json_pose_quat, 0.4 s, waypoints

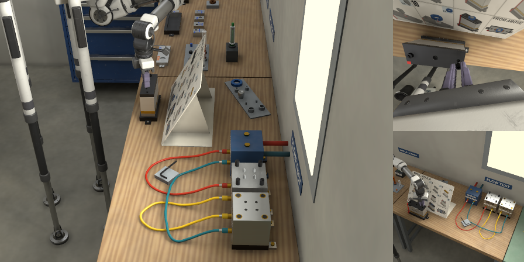R 308 -449 168, -1 0 -100, -1 -100 0, 12. Base. Camera -67 -2181 1230, 25 76 -59, 95 -32 -1
{"arm": {"position": [0.308, -0.449, 0.168], "rotation": [0.001, -1.000, 0.004, 0.004], "gripper": 0.012}, "base": [0.000, 0.000, 0.000]}

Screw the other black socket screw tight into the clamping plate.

{"arm": {"position": [0.308, -0.449, 0.160], "gripper": 0.000}}
